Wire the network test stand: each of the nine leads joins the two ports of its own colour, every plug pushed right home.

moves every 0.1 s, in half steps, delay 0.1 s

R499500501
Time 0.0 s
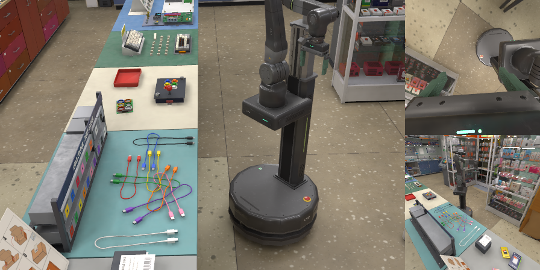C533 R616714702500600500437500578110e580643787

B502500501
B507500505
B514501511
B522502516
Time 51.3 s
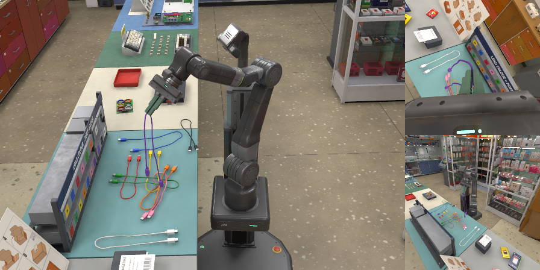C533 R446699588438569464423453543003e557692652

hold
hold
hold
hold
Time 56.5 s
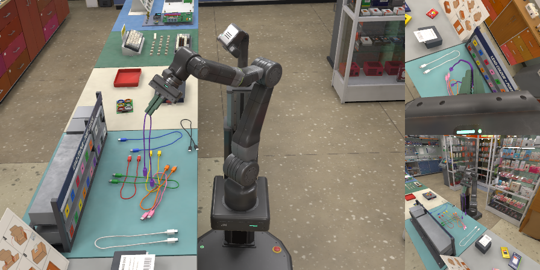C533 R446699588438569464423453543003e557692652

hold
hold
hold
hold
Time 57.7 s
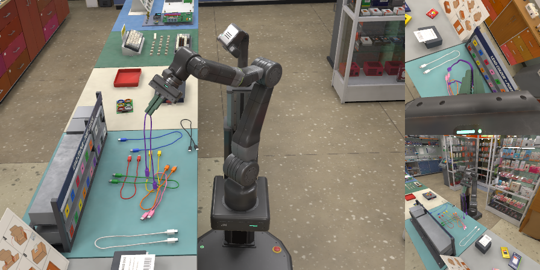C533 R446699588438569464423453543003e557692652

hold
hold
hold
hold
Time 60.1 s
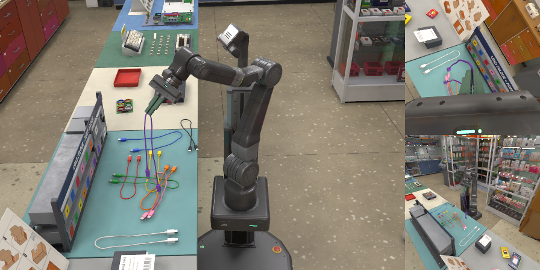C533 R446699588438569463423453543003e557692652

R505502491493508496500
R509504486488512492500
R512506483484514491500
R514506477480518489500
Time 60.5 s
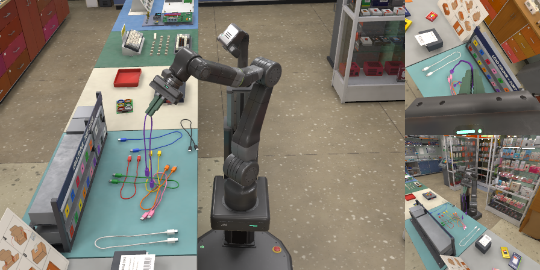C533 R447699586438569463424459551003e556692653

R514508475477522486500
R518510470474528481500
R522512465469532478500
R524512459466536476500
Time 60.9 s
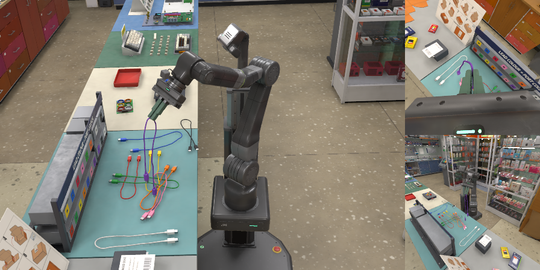C533 R450701580439570462432478570003e554692656

R526512458464540474500
R527514456465542472500
R527516454465542472500
R528520459467542471500
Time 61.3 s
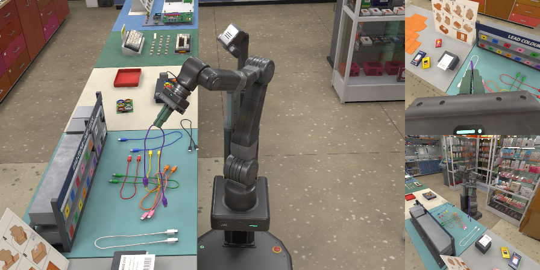C533 R456704572441571462454509588003e549691657

R528524465470540469500
R525530474476538469500
R523538486484534472500
R523546501491530474500
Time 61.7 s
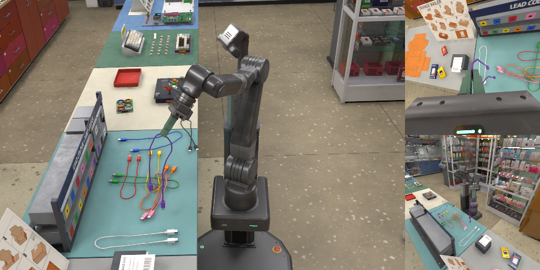C533 R461710565446576464486534593003e545691656

R522552516495526477500
R520558529500522479500
R518564543507518479500
R517570560512514481500
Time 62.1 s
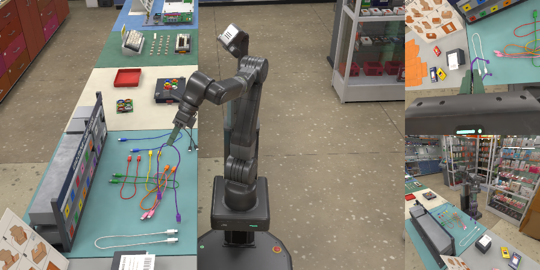C533 R466721569454584471509536593003e547691658

R514576574516510482500
R513578584518506483500
R512580592521504481500
R513580597519502481500
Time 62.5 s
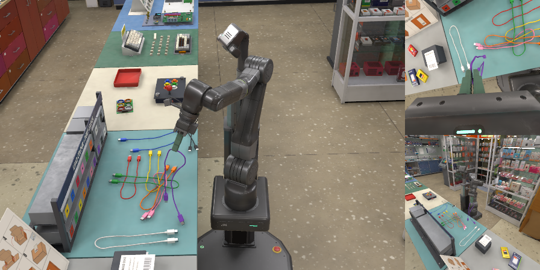C533 R468738586464592484519524595003e554693661

R515580597518500483500
R516580595516500484500
R516580595514500483500
R518580594511500485500
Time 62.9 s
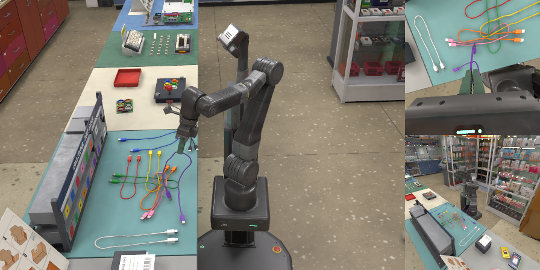C533 R472755606476597495521510597003e564695658

R521580593509500486500
R521582593508500488500
R519584592507500490500
R516588587504500493500
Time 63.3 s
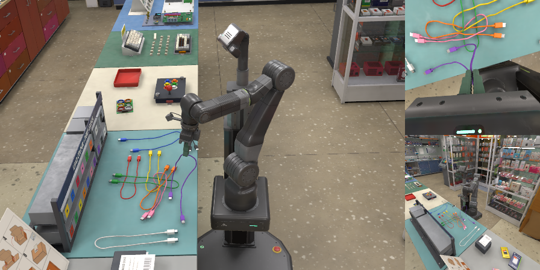C533 R476773626486599500522503598003e572695648

R512590580504500495500
R508584572
R505576563503500499500
R504568554
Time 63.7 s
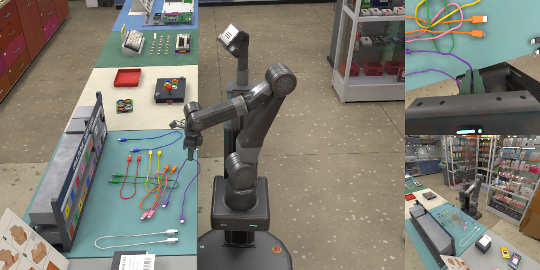C533 R479791643490599502522501598003e566692634

R501560544
R497552535
R496542526
R495532517
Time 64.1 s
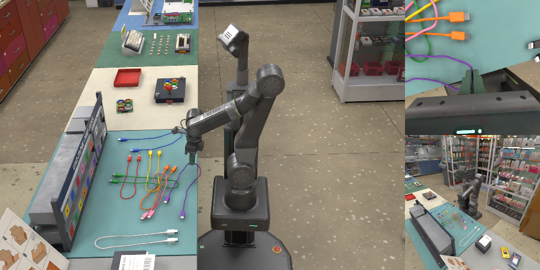C533 R479803652490599502522500598003e554689630

R494524511
R497514503
hold
hold
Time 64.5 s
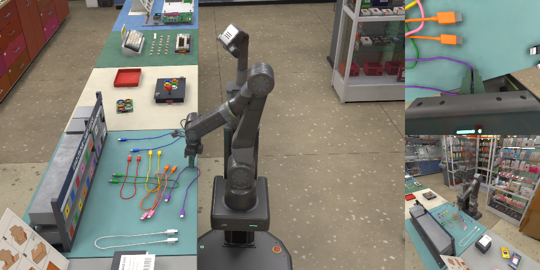C533 R478808654490599502522500598003e549688630

hold
R500500500500500500540
R500500500500500500540
R500500500500500500540
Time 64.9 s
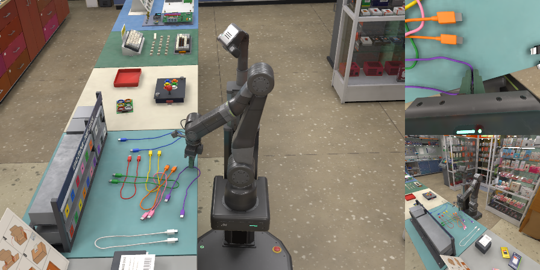C533 R478808654490599502522500598003e549688630

R501500498500500500540
R501500498500500500540
R500498500500500500526
R500498500
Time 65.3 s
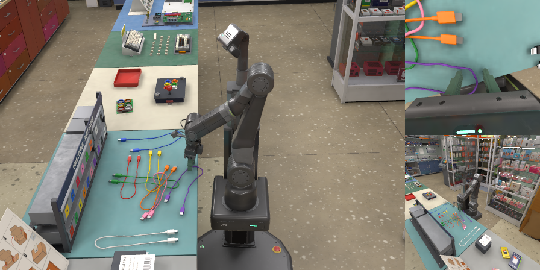C533 R478808654490599502522500598046e549688630

hold
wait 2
R501482498
R503460497
R508434496
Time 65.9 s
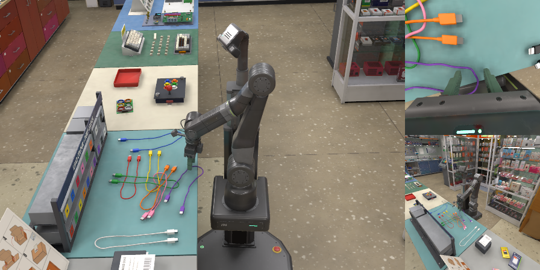C533 R478804654490599502522500598046e554689629

R503416497
R476420490501500503500
R445438480503498505500
R414470473502496507500
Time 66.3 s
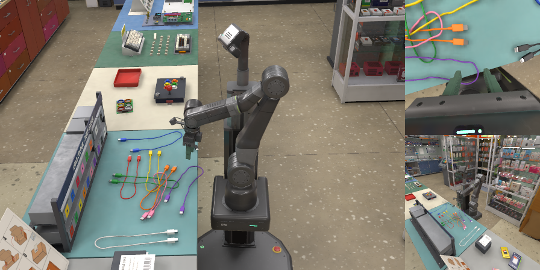C533 R473788652488599503521500598046e562691630

R397498467501496509500
R391512465501496511500
R391514465502494513500
R391514465502494513500
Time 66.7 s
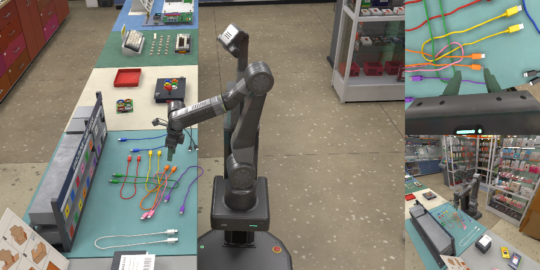C533 R451789645481598504518500598046e543687632

R390514465502496513500
R391514465500496513500
R391512465500494513500
R391512467502494513500
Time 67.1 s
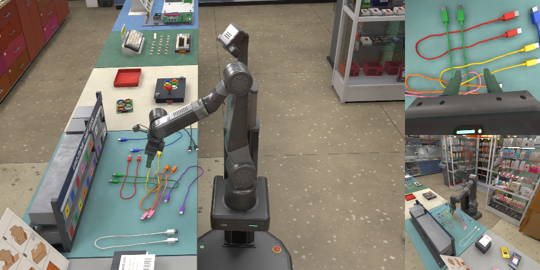C533 R428791638473596504515500599046e523687630

R391514467502496513500
R397514467501496511500
R407514470501496511500
R429516479501496509500
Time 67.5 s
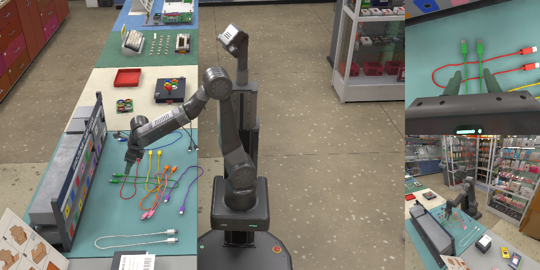C533 R406794631466594504512500599046e505691626

R455518490500498506500
R480512496
hold
hold
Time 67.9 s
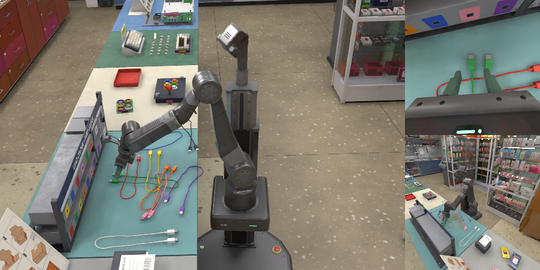C533 R400797629463593504511500599046e499693625

hold
R500500500
hold
R498504499501500504482
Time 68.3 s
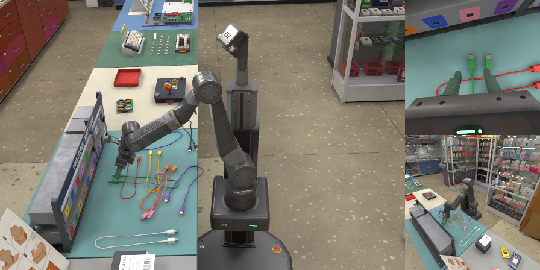C533 R400797629463593504511500599046e499693625

R494510500501502511500
R487520500501504515500
R483530501504504520500
R482536498503504518500
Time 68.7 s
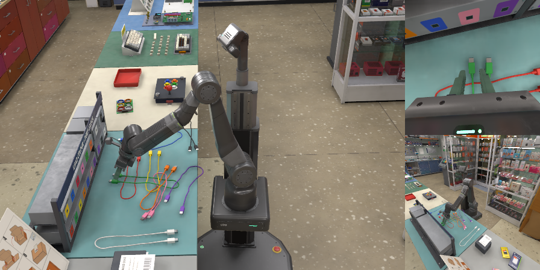C533 R397801630454589507513499599028e497693624

R484536497501502511500
R487526500
R496514501
hold
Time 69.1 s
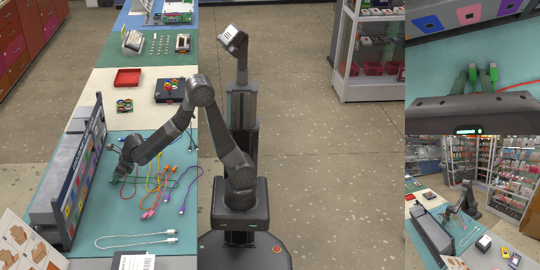C533 R394807630450586507514500599028e492695623

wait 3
R502498501
R504496501
hold
hold
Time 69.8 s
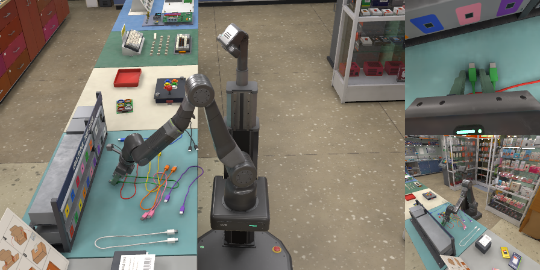C533 R394807630450586507514500599028e492695623

hold
R501500498500500500472
hold
hold
R502498501
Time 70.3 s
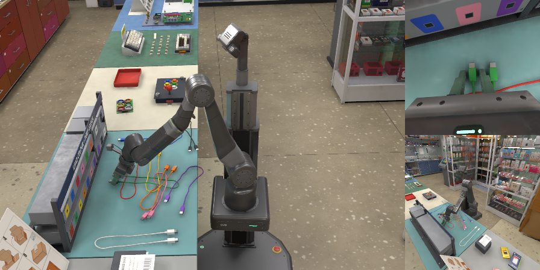C533 R394807630450586507514500599018e492695623

hold
hold
hold
hold
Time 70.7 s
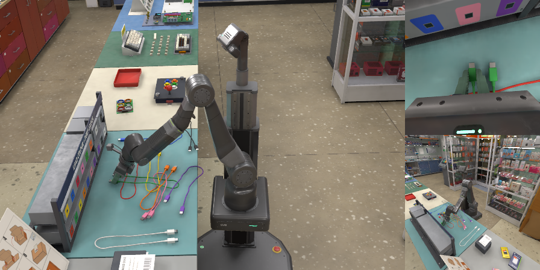C533 R394807630450586507514500599015e492695623

R509484499
R518464497
R529440495500498500500
R533426490
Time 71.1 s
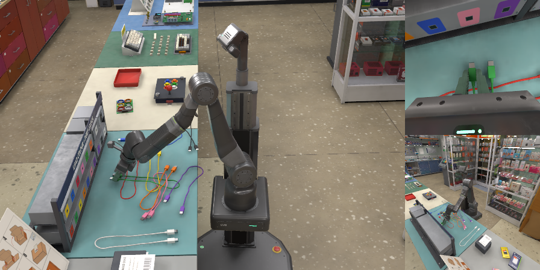C533 R397800629450586507513500599015e499693624

R531420470500496500500
R523426449500494500500
R504450423500494500500
R486474405500496500500
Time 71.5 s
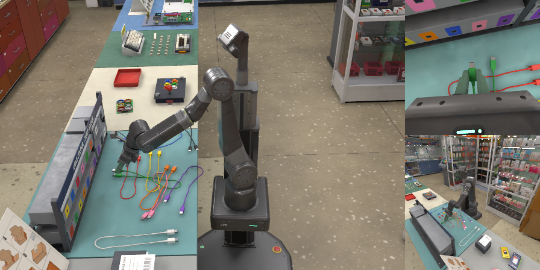C533 R402786619449586505510500600015e511689624

R476494398501496498500
R472500397498494499500
R472504398498494499500
R474502399500494500500
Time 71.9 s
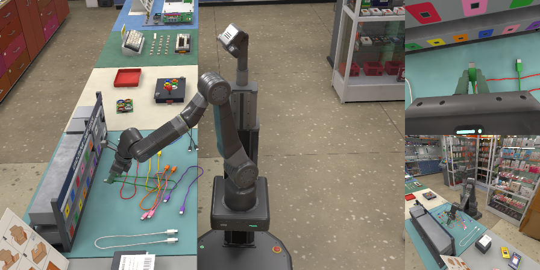C533 R396785598450587504507500600015e504692617

R474502397499494502500
R472502397499494502500
R470504398498494499500
R468510404498494499500
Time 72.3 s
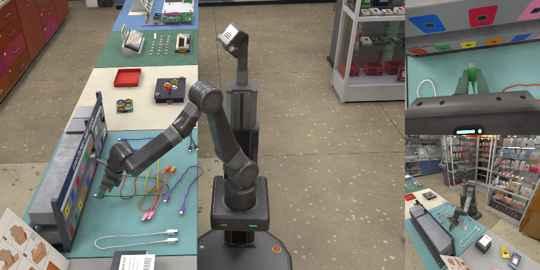C533 R389786576450587502503499600015e495697607

R464526421
R463540444499496502500
R467540471
R478532491
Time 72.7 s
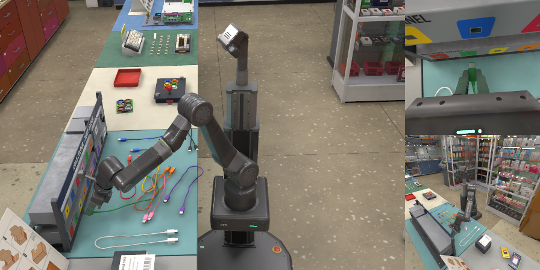C533 R382794563450587500500500600015e486703598

R489518501
hold
hold
hold
hold
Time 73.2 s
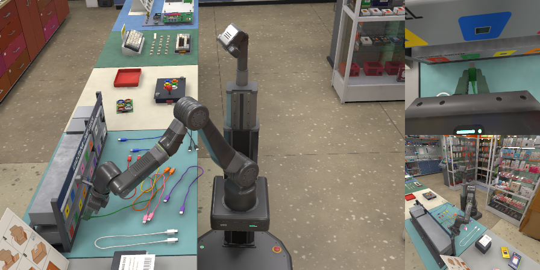C533 R380796563450586500500500600015e484705597

hold
R494498500
R488498498
R486498498
R487498500
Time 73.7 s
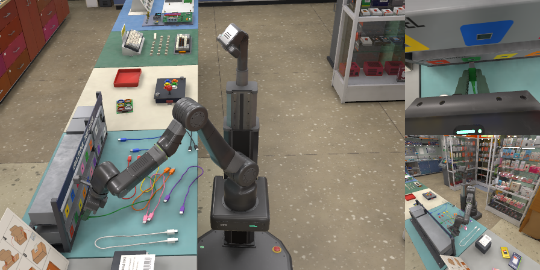C533 R378796562450586500500500600015e483706596

R487498502
R485498501
R481500500
R477502501499500504500
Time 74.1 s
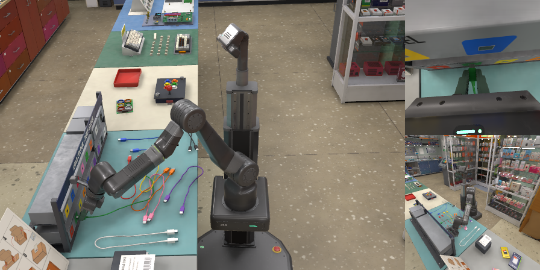C533 R375796562450587500500500600015e481707596

R477506499500498506500
R475508498500498506500
R479504500
R481500500499500502500
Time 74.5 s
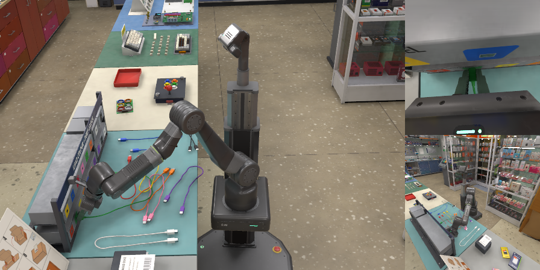C533 R374796562449586500499499600015e480708595

R489498501498500499500
R498498499
R500498500499500502500
hold
